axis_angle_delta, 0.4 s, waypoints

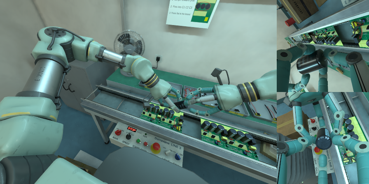R 441 -24 356, -1 76 -66, 67 -48 -56, 41, tips 0 -29 146, 25 14 147, -25 14 147. L 443 22 310, 0 -76 -65, 1 65 -76, 23, tips 0 10 145, 22 -12 145, -21 -11 145. Base. Head 22 42. Camera 104 74 671, 68 26 -68, 38 -93 3

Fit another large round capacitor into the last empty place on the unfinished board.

right position: 0.0 1.4 -1.2; rotation: 0.52 -0.85 -0.01 0.1; gripper: 4.2; thumb: 0.0 0.0 0.0; index: 0.0 0.0 0.0; middle: 0.0 0.0 0.0
left position: 0.0 0.0 0.0; rotation: 0.68 -0.72 0.10 0.1; gripper: 0.8; thumb: 0.1 -0.1 0.0; index: -1.6 0.2 -0.6; middle: 1.4 0.2 -0.5
base: 0.0 0.0 0.0
head: -0.1 0.0
